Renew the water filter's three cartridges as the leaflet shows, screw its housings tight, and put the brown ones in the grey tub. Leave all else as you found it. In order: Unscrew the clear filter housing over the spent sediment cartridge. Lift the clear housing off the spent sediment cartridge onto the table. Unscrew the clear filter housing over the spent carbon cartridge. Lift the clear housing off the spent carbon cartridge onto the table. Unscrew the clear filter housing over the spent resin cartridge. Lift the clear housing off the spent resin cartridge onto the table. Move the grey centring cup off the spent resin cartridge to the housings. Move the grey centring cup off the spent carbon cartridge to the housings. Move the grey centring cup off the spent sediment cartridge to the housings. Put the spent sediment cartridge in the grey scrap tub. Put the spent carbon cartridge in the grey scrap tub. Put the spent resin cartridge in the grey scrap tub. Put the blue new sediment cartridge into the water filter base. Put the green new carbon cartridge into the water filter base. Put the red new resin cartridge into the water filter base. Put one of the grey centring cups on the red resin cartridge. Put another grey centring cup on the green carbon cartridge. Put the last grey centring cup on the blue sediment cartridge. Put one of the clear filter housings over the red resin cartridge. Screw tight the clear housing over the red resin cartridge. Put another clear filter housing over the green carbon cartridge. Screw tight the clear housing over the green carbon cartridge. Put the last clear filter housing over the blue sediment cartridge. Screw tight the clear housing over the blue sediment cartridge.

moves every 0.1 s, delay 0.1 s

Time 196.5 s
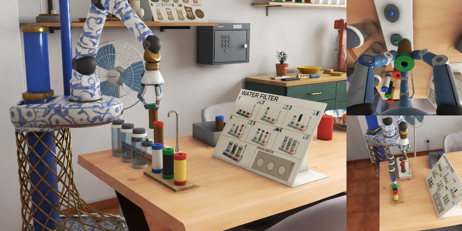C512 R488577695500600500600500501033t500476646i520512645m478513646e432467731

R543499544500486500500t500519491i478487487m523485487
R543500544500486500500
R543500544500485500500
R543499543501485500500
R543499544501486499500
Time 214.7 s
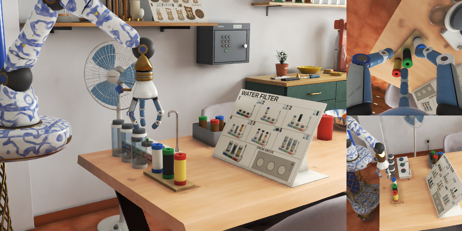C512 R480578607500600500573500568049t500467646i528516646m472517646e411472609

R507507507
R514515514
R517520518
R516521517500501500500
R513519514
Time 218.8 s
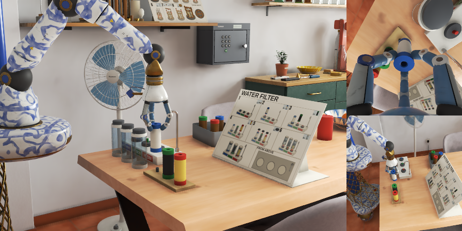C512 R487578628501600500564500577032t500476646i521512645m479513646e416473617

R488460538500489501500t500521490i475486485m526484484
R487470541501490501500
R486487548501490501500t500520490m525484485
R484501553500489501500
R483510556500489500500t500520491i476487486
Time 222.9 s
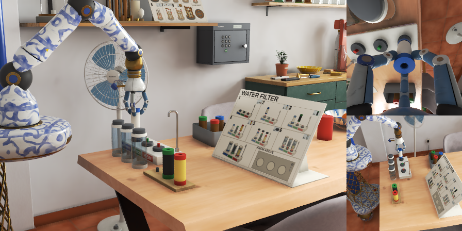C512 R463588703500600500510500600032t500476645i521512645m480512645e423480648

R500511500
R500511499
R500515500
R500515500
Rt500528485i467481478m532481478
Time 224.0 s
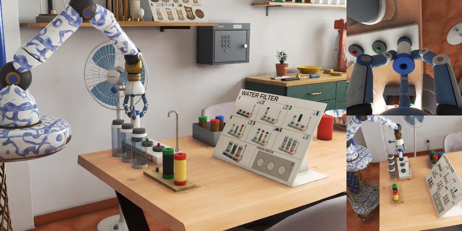C512 R463589703500600500510500600031t500475645i521511644m480512644e423481649

R500484500
R500488500
R500496500t500529484i466480475m535480474
hold
Ri466480476m534480476
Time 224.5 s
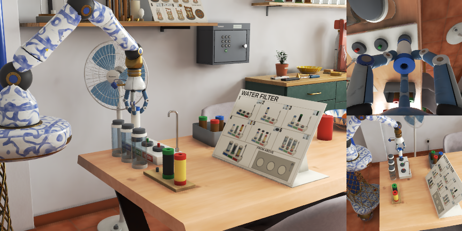C512 R463585704500600500510500600032t500476645i521511645m480512644e422479648

R499501500
R500507500
R500512500
R500513500
R500512500501500500500t500528485i466481476
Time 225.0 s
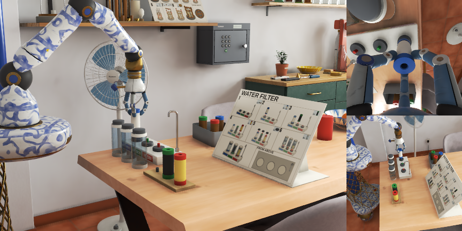C512 R463588704500600500510500600032t500476645i521511645m480512644e424481649

R499511500
R500515500
R501515501t500529485i466482477m533481477
Rt500530483i465481476m533480476
R500514501
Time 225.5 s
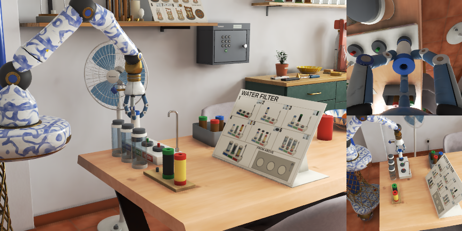C512 R463590704501600501510499599031t500475645i521511644m481511643e424481649

Rt500531482i464481475m534480475
R501512501
R501505501
R501497501
R500489500
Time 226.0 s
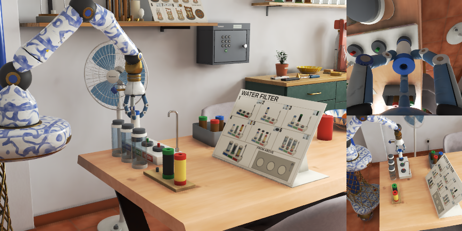C512 R463590704500600500510500599031t500475645i521511644m481511643e424481649

R500483499
R500487500
R500496500
hold
hold
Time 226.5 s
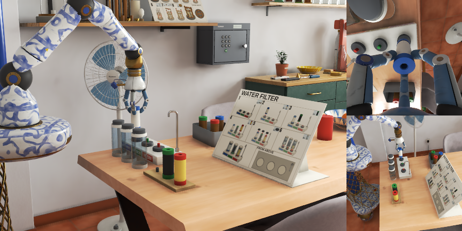C512 R463585704500600500510500600032t500475645i521511644m481511644e422479648

R502507502499500500500
R503514504
R503515503
R501512501
R500511500
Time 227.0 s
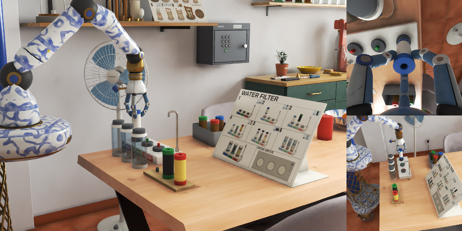C512 R464590705500600499510501599032t500475645i521511644m481511644e425482650

R500511500
R500507500
hold
hold
Rt500517494i480489490m520489490
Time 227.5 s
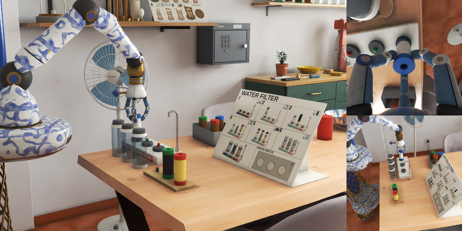C512 R464593705500600500510500600032t500475645i521511644m481511644e426484651

Rt500501500i499500500m501500500
R500502500500499500500t500499500i501500500m499500500
R499501500t500499499i501501500m499501500
R499495500t500499499i501501500m499501500
R500487500t500498500i502501500m499501500
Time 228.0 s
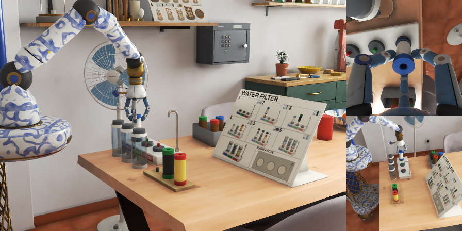C512 R464593705500600500509500600037t500472645i524512645m478513645e425483650

R500476500t500498500
R500469498t500499500
R503470491500503500500
R507476481500506500500t500499501i502502501m497502501
R513486465500509501500t500498501i503503501m495502501e495491478
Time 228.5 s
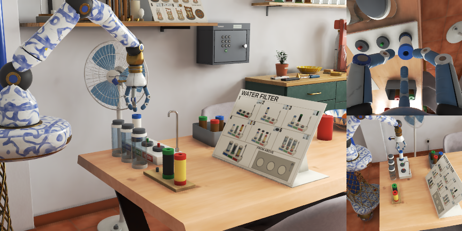C512 R466578701501600500514500599040t500470645i525513645m477513645e420476646

R517494451500511501500t500498501m495503501e497493473
R520499443500512500500t500498501i502502501m496502501
R520502440499513500500
R521503439499513500500
R522503439500513500500
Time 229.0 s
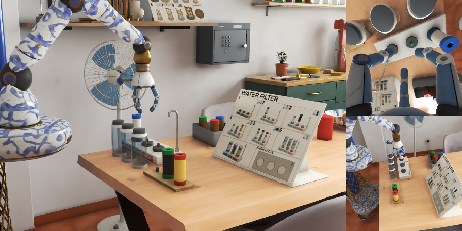C512 R476578670500600500536500593049t500468647i528516646m472516646e418473631

R521503440500513500500
R521503440499513500500
R521505440499513500500
R521507440500513500500
R521509440500514500500
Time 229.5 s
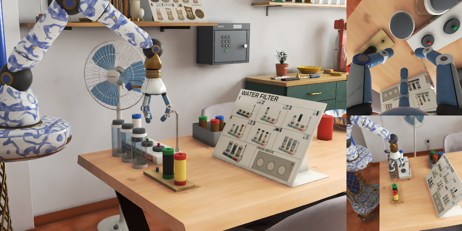C512 R488580637500600501558500581049t500467647i528516647m472516646e420477619

R521512441499513500500
R520514444499512499500
R518514449499512499500
R514514459499510500500
R510513473499507500500
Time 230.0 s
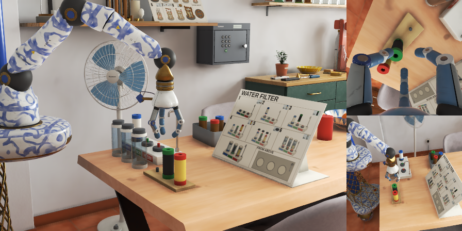C512 R498588608499600500575501566049t500467647i528516647m472516646e427487608

R505508486
hold
R500499500500500499500
R500499501
R500501501
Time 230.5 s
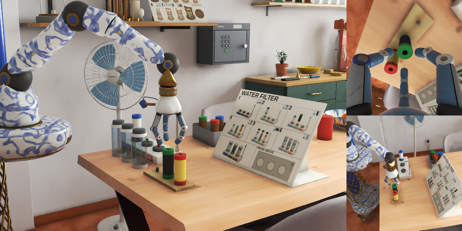C512 R500590604499600500577500564049t500467647i528516647m472516646e428489607

R500510502500500499500
R500519502
R500521501e506510495
R500520500
R500516500
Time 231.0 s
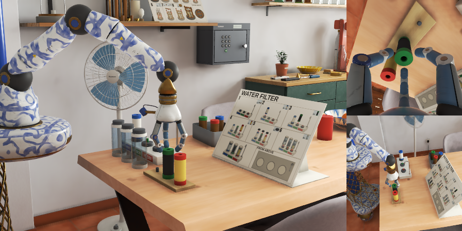C512 R500598605500600500577500564049t500467647i528516647m472516646e431492605

R500512500
R500506500
hold
hold
hold
Rt500505500i496498500m504498501
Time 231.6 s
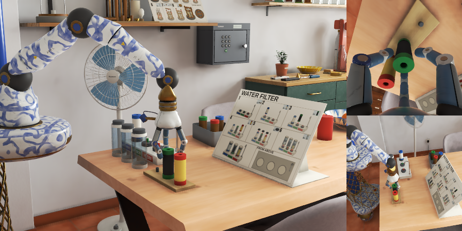C512 R500602605500600500577500564049t500467647i528516647m472516646e432494605

R500499500500499500500m508495501
Rt500506500i496498500m504498500
Rt500505500i496498500m505497500
Ri496498500
R500499500500499500500t500505498i494497498m507495497
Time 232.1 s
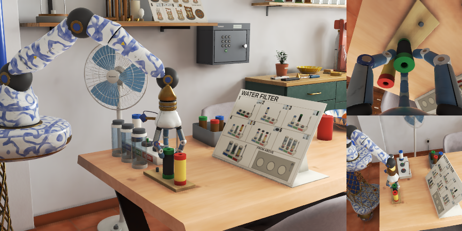C512 R500602605500600500577500564037t500474647i523513647m477514647e432494605

R500493500t500512495i486492493m517490492
R500485501t500516492i481489490m522487488
R498478505500498500500t500514494i484491492m518489491
R496474512500495500500
R493473525500493500500t500515494i482490491m520488489
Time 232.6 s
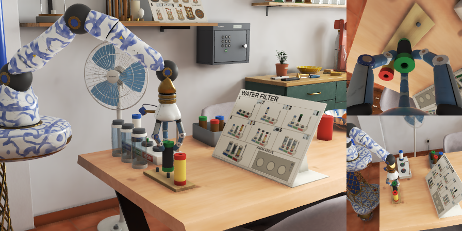C512 R499593607501600500574500568033t500476646i521512646m479513646e428489607

R489473539500491500500t500517492i480488489m523486487
R487475548500489500500i479488488m524486486
R486477551501489501500
R486478552501489501500t500518492
R486478553500489500500i478487488m524485486
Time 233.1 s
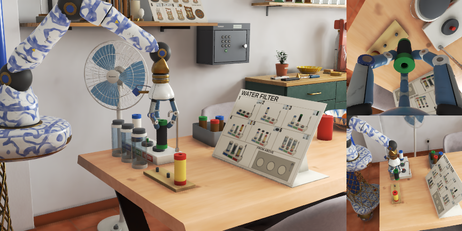C512 R492580633501600500559499581033t500476646i521512645m479513646e421478617

R485479553500489500500m525485486
R485483553500489501500
R485493554500489501500
R485502556501488501500
R485507555501489500500
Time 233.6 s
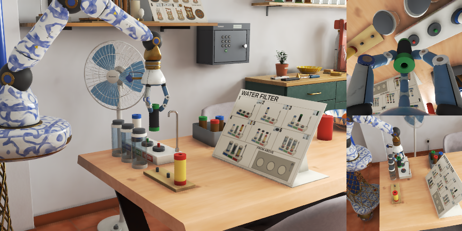C512 R484574663500600500540500592033t500476646i521512645m479512646e419474629

R486509553501489500500
R488512546500490500500
R490516535500492500500
R494519521501495500500
R497519509501497500500
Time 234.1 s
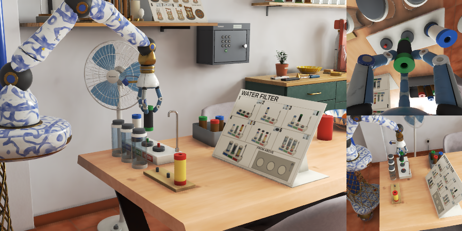C512 R478582685500600500525500597033t500476646i521512645m479512646e423479639

R499512502
hold
R500499500
hold
R500500500i479488489m524485486
R499506500e504504498
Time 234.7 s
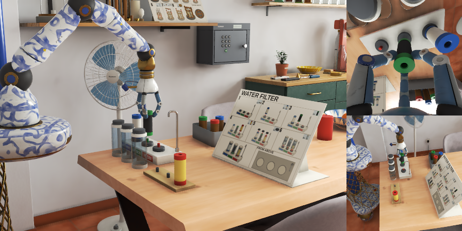C512 R478585685500600501523499597033t500476646i521512645m479512646e425480639

R499511500
R500512499
R499511500
R499511500
R500510500
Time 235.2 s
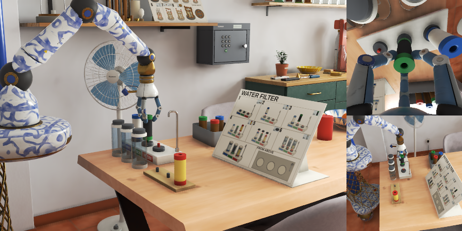C512 R477591685500600501524499597033t500476646i521512645m479512646e427483639

R500506500
R500501500500499500500
hold
hold
R500501500t500509496i489494495m513492494
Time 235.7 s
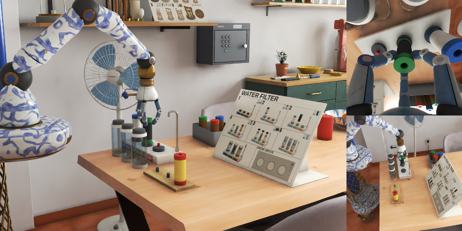C512 R477592685500600500523500597033t500475646i521512645m479512646e428483640

Rt500501500i499500500m501500500
Rt500499500i501500500m499500500
R500500500500499500500t500499500i501501500m499501500
R500494500t500498500i501501500m499501500
R500487500t500498500i502501500m498501500
R500477500t500494500i505503500m495503500
R501470498500501500500t500495500
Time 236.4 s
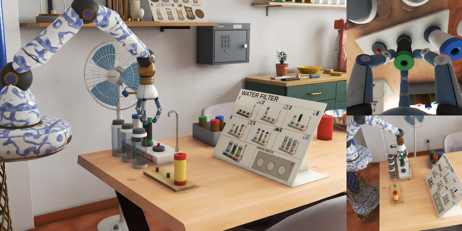C512 R477589685500600500522500598040t500472646i524514646m476514646e426481639

R503469490499504501500i503502501
R507471481500506501500m498501500
R512474466500509500500i501500501
R515477452500511500500
R518480445500511500500
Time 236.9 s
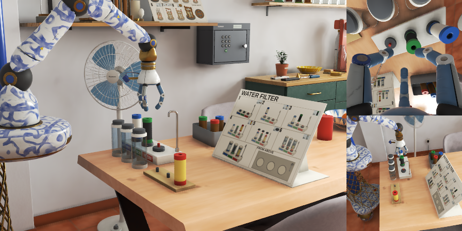C512 R481573674500600500533500594049t500467646i528516647m472516647e419474631

R519484444500512501500
R520493443499512501500
R520502441499512500500
R520512441500512500500
R519518443500512500500
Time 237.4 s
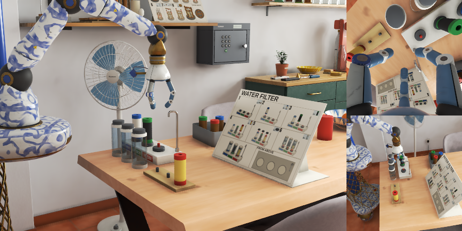C512 R492569642500600501553500585050t500467646i529516647m472516647e420476620

R519520444499512500500
R519520444499512499500
R519520443499512499500e514522476
R519520444499512499500
R518520447500512499500
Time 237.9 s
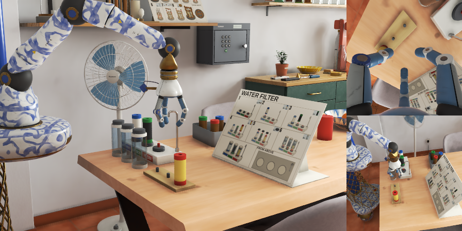C512 R503580610499600500571500570050t500467646i529516647m472516647e428488608

R516519452500511499500
R513518462499508499500
R509515475499506500500
R505508487
R502503496
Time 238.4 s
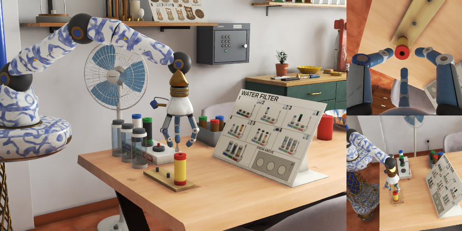C512 R509589590499600501582500557050t500467646i529516647m472516647e434500601

hold
hold
hold
hold
R500510501500500499500
